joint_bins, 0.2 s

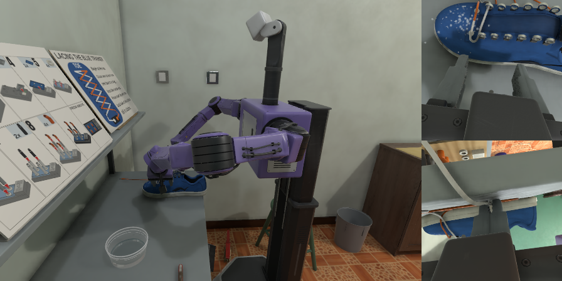R joints 94 70 47 96 -1 -66 79, 413 -244 19, -11 84 -53, -99 -13 0, 4. L joints 99 35 64 102 -49 -42 -32, 484 -5 94, 0 -61 -79, -100 0 0, 60. Torso joints 738. Base. Camera 379 862 567, -11 -94 -31, -99 10 2

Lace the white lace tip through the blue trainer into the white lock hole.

128 128 128 128 128 128 128 0 128 128 128 128 128 128 128 161 128 128 128 128
